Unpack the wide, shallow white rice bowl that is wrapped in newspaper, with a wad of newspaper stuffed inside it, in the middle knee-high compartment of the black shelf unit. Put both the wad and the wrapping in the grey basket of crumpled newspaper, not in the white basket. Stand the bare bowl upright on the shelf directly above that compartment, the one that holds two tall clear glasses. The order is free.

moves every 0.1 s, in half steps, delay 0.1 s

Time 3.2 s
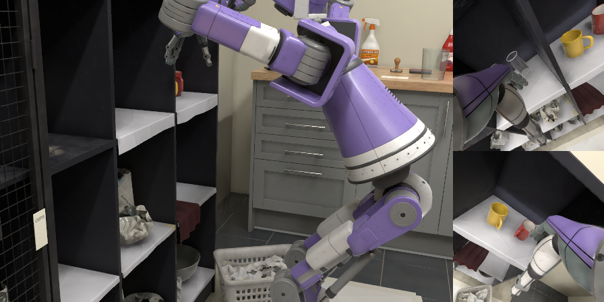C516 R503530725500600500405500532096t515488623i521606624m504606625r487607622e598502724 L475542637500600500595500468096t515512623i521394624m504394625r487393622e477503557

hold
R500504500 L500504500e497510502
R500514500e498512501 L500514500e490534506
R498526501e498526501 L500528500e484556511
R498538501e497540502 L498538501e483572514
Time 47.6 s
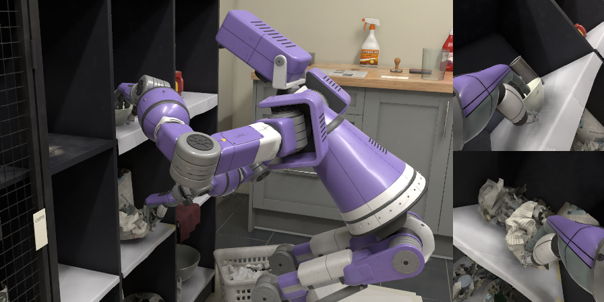C516 R443673632470595506406470518000t515539626i522551626m504549626r488548622e529637684 L432577612461580546536559428030t515476625i521430626m504431625r487431622e487579508

Rt504539481i497478489m501488493
Rt505538482
Rm503490495
L500500500
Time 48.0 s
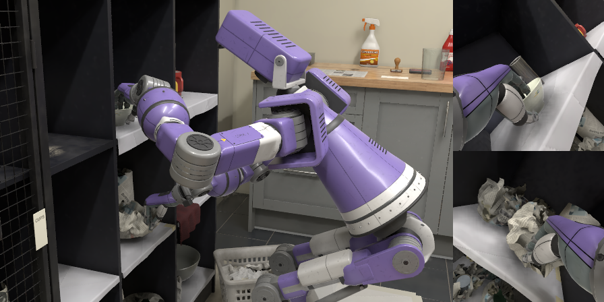C516 R443673632470595506407469518000t514544625i521552626m503549626r488547622e529637684 L432577612461580546536559428030t515476625i521430626m504431625r487431622e487579508

hold
hold
hold
hold
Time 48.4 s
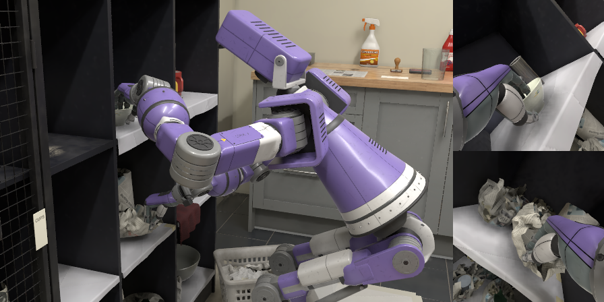C516 R443673632470595506406470518000t515545625i521552626m502548626r488547622e529637684 L432577612461580546536559428030t515476625i521430626m504431625r487431622e487579509

hold
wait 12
R502496499 L501496497
R508472498 L506474490
R518450495 L513452482
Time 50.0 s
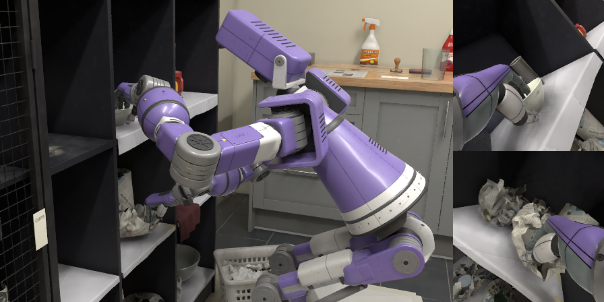C516 R443672632470595506406470518000t515545625i521552626m502548626r488547622e529637684 L432577612461580546536559428030t515476625i521430626m504431625r487431622e487579508

R539448488 L520442470
R563462477e511506503 L527448462
R582474466499500498500i496471487e519512501 L540462448
R591486466500500496500e525518495 L552476437
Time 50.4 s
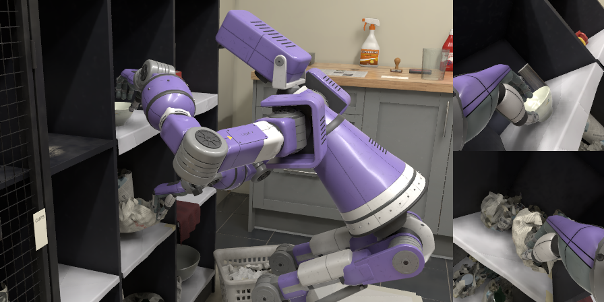C516 R452662629470595506407469519000t517548624i522556627m503545624r488547622e530637685 L436566605461580546536559428030t515476625i521430626m504431625r487431622e490576506

R593494466e530524488 L555488430
R587496467t502530484e529522486 L557492429
R556496481e516514489 L559492428
L554492433
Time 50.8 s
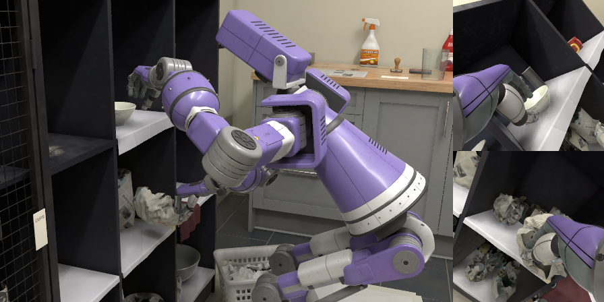C516 R470661622471596505406471518000t517548624i523556627m503544624r488547622e535641683 L448563591460580546536559428030t515476625i521430626m504431625r487431622e506573496

L536494457
hold
hold
hold
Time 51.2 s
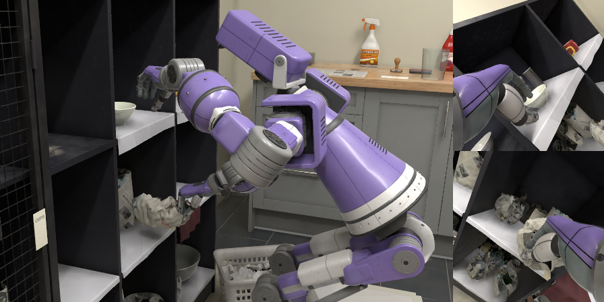C516 R471660622472596506406471519000t517548624i523556627m504543623r488547622e536642683 L454562584460580546536559428030t515476625i521431626m504431625r487431622e520571491

hold
hold
hold
hold
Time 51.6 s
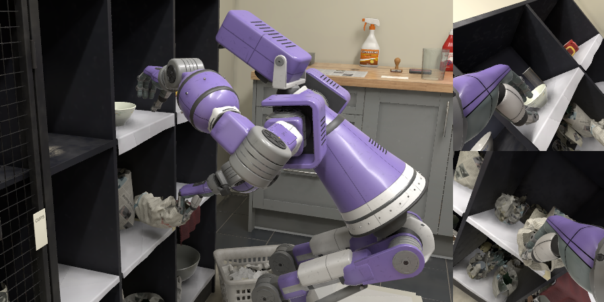C516 R471660622472596506406471519000t517548624i523556627m504543623r488547622e536642683 L454562584461580546536559428030t515476625i521431626m504431625r487431622e520571491

hold
hold
hold
hold
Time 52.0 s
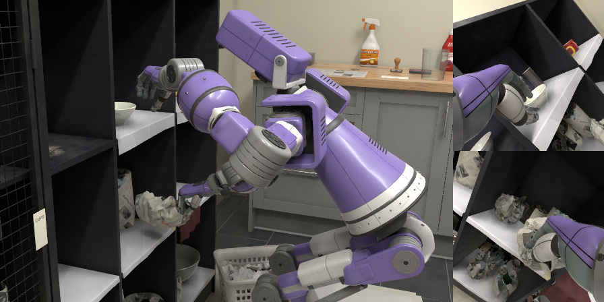C516 R471660622472596506406471519000t517548624i523556627m504543623r488547622e536642683 L454562584461580546536559428030t515476625i521431626m504431625r487431622e520571491

hold
hold
hold
hold
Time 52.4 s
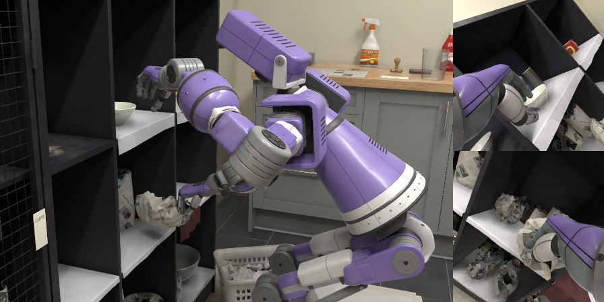C516 R471660622472596506406471519000t517548624i523556627m504543623r488547622e536642683 L454562584461580546536559428030t515476625i521431626m504431625r487431622e520571491

hold
hold
hold
hold
hold
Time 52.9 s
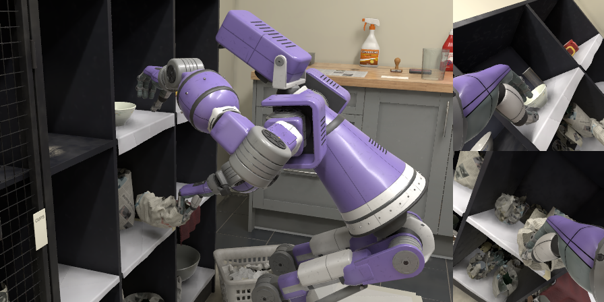C516 R471660622472596506406471519000t517548624i523556627m504543623r488547622e536642683 L454562584461580546536559428030t515476625i521431626m504431625r487431622e520571491

hold
hold
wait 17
R539514524500504500500
R577528548500508500500
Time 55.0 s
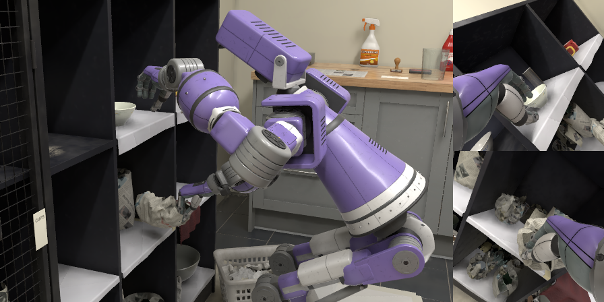C516 R471660622472596506406471519000t517548624i523556627m504543623r488547622e536642683 L454562584461580546536559428030t515476625i521431626m504431625r487431622e520571491

R595536564500512500500e584506561
R591536564500512500500e582496562
R585542570499514498500e582490562 L499502498
R579548575496516493500e582484562
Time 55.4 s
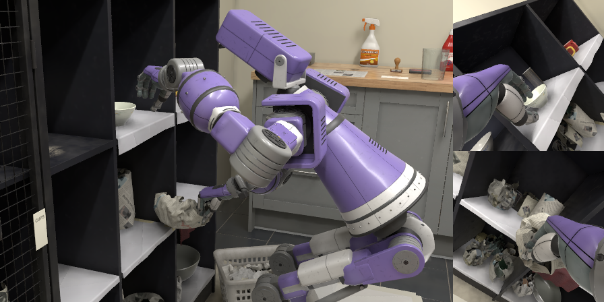C516 R488667633472596507408471525000t517548624i523556627m504543623r488547622e551643693 L454562584461580546536559428030t515476625i521431626m504431625r487431622e520571491

R565552580495520487500e575474557
R557558585493524483500e567466554
R550562586492526482500e558462550
R545562589491526480500e551458550
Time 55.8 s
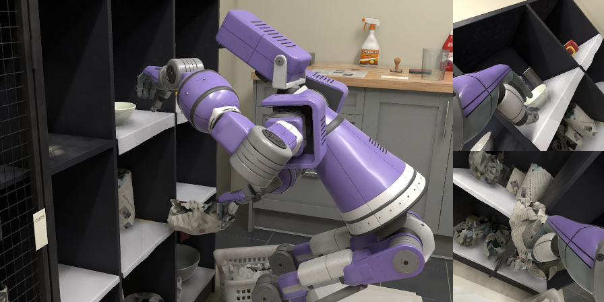C516 R503677650480598507410479538000t517548624i523556627m504542623r488547622e567638706 L454562584461580546536559428030t515476625i521431626m504431625r487431622e520571491

R541560587491524480500e544456546
R544562588492524482500e541454541
R546564591492526482500e538452539
R546564591489526481500e531454535
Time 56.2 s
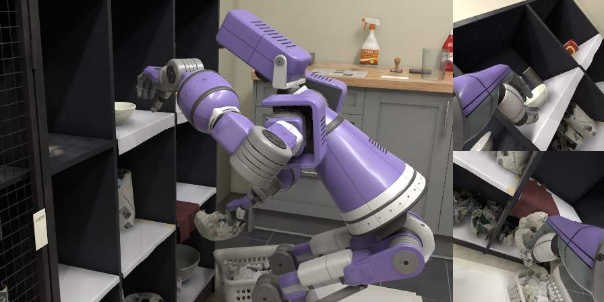C516 R513691668495600503416494554000t517548624i523556627m504542623r488547622e577629715 L454562584461580546536559428030t515476625i521431626m504431625r487431622e520571491

R542564589489524481500e525458529
R542562589492524482500e520462523
R543560590492524482500i495473488e516464521
R544562595490524483500e513468520
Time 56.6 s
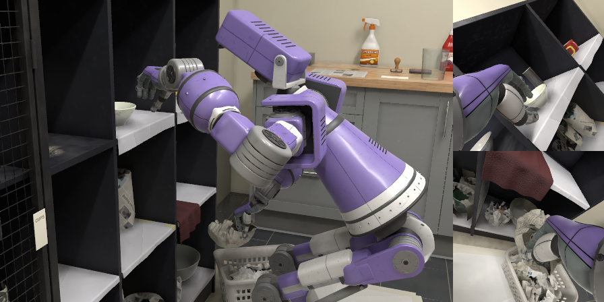C516 R522704686508600495428509568000t517548624i523555627m504542623r488547622e583620721 L454562584461580546536559428030t515476625i521431626m504431625r487431622e520571491

R540560592489522485500e511474515
R540560592490522487500e506480510
R534568582490522487500
R530580570491520489500
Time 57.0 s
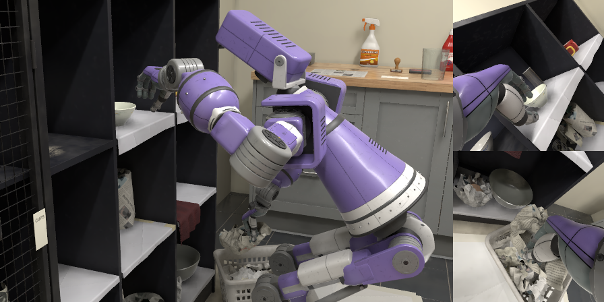C516 R531717705518597486441522578000t516548624i523556627m504542623r488547622e585614725 L454562584461580546536559428030t515476625i521431626m504431625r487431622e520571491

R519588547494512494500
R513592527
R505592509
R502596503
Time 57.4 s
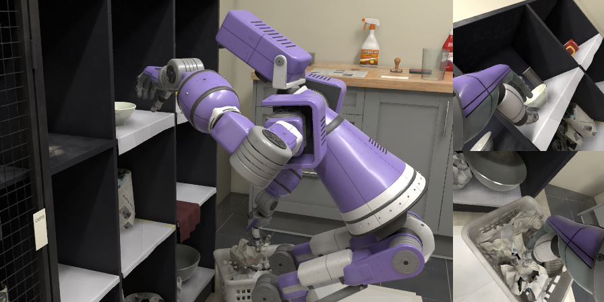C516 R536734716521596479450529582000t516548624i523556627m504542623r488547622e582622720 L454562584461580546536559428030t515476625i521431626m504431625r487431622e520571491

R500594500e462566444
R500592500e454564438
R500584500
R500578500
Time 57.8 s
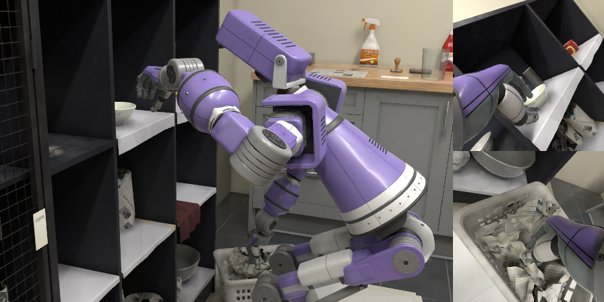C516 R536754716521595479450529582000t516548624i523556627m504542623r488547622e575635709 L454562584461580546536559428030t515476625i521431626m504431625r487431622e520571491

R501560502
R500532500
hold
hold
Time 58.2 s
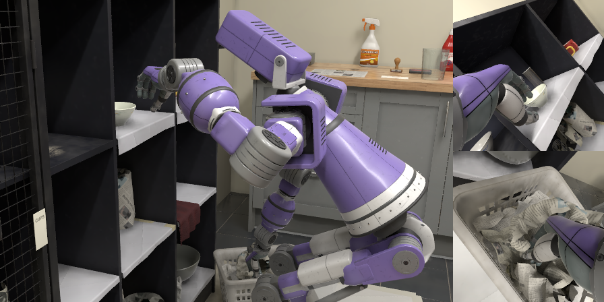C516 R536767716521596479450529582000t516548624i523556627m504542623r488547622e565645695 L454562584461580546536559428030t515476625i521431626m504431625r487431622e520571491

R501500502
hold
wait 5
Rt501518491i497482493m500503500r499508501
Rt499487501i499508500m499523504r496527504
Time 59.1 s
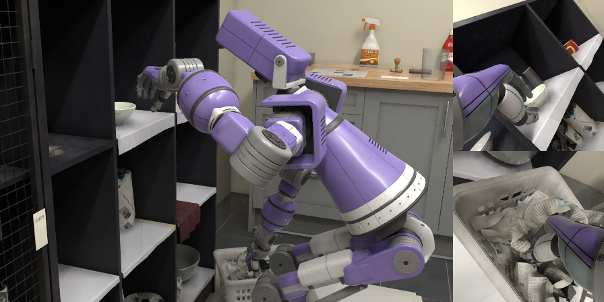C516 R536767716521596480450528582000t516548624i523556627m504542623r488547622e565645695 L454562584461580546536559428030t515476625i521431626m504431625r487431622e520571491

Rt499463502i500530500m499543504r498538501
Rt499454501i499532498m500545503r499535498
Rt499460499i498526497m502529499r502520496
Rt499482498m502513498r502509498
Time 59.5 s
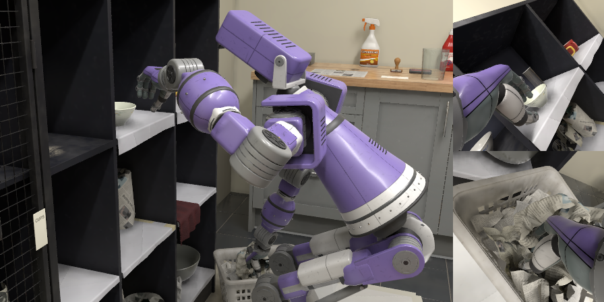C516 R536767716521596480450528582044t516520626i523579628m503579627r485582624e565645695 L454562584461580546536559428030t515476625i521431626m504431625r487431622e520571491

Ri499504499m501504499
R502498499r501501500
R500478500t501500500
R501448502
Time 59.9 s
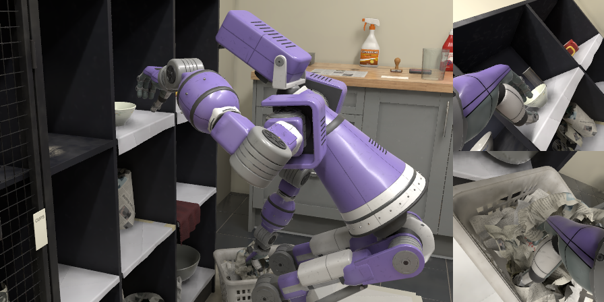C516 R536767716521596480450528582073t514503624i521590625m504591625r487591622e566645695 L454562584461580546536559428030t515476625i521431626m504431625r487431622e520571491

R501428502t500501500
R502418499t500501500e544438574
R499410498 L500500500
R502406499
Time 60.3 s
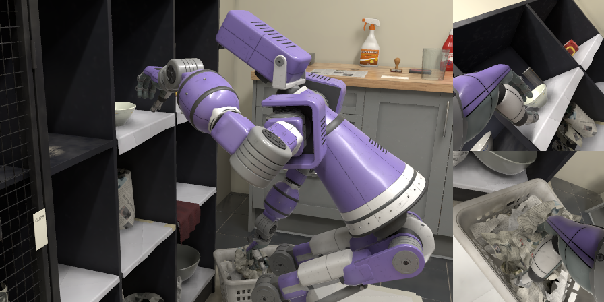C516 R536753716521596480450528582073t515503624i521590625m504591625r487591622e575635709 L454562584461580546536559428030t515476625i521431626m504431625r487431622e520571491

R505406497
R508400498
R510396497
R510394497
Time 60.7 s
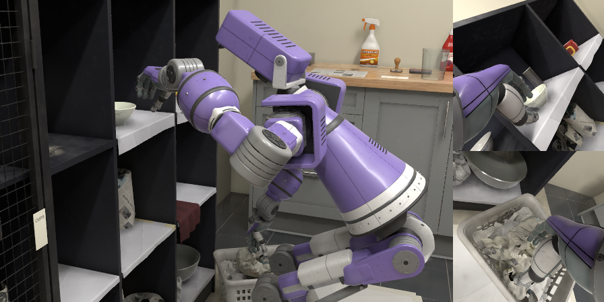C516 R537733716521596481450527582072t515503624i521590625m504591625r487591622e583621721 L454562584461580546536559428030t515476625i521431626m504431625r487431622e520571491

R508414498
R505456497e504462519
R502488499
hold
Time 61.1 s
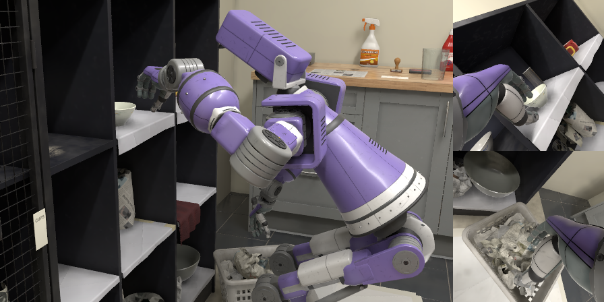C516 R539717715521596480450528582072t515503624i521590625m504591625r487591622e587608727 L454562584461580546536559428030t515476625i521431626m504431625r487431622e520571491

hold
hold
hold
R500500500
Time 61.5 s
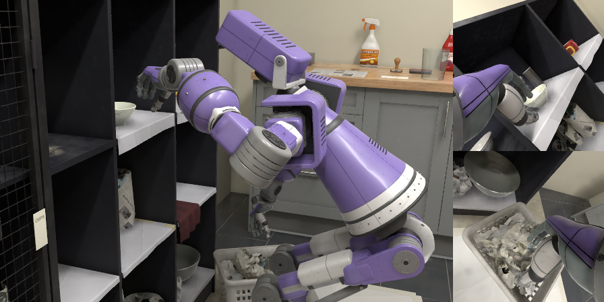C516 R539717715521596480450528582072t515503624i521590625m504591625r487591622e587608727 L454562584461580546536559428030t515476625i521431626m504431625r487431622e520571491

hold
hold
hold
hold
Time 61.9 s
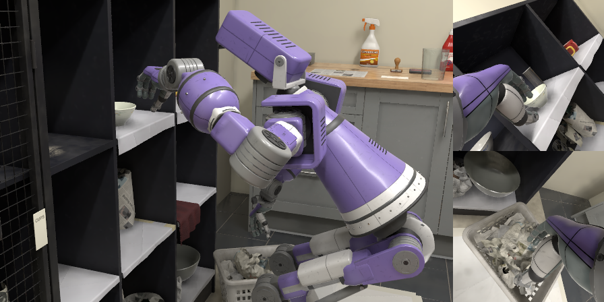C516 R539717715521596480450528582072t515503624i521590625m504591625r487591622e587608727 L454562584461580546536559428030t515476625i521431626m504431625r487431622e520571491

done
